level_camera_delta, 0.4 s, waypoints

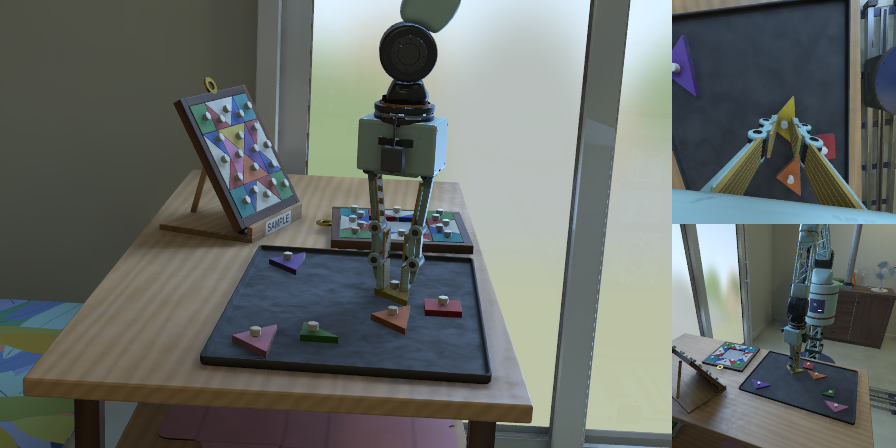R 112 494 1645, 0 100 0, 95 0 -32, 25. Camera 1293, 1 25 97, 100 -4 0

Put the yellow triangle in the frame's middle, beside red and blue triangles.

R500500500500500500485
